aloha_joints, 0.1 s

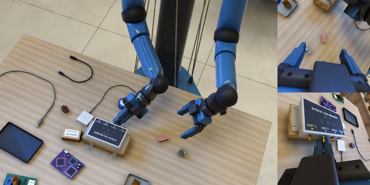R joints -31 10 70 -60 -73 39, 565 -139 59, 61 -61 -52, -14 -72 68, 7. L joints 3 15 89 34 -94 -73, 557 116 125, 15 -56 -82, -97 -25 -1, 94. Torso joints 749. Base. Camera 1398 35 1495, -57 -7 -82, -19 98 5
[0.055, 0.253, 1.550, 0.599, -1.642, -1.278, 1.00, -0.544, 0.182, 1.223, -1.052, -1.281, 0.675, 0.08, 0.749, 0.000, 0.000, 0.000]

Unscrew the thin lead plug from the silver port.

[0.054, 0.253, 1.551, 0.599, -1.643, -1.277, 1.00, -0.582, 0.251, 1.050, -1.186, -1.352, 0.663, 0.00, 0.749, 0.000, 0.000, 0.000]
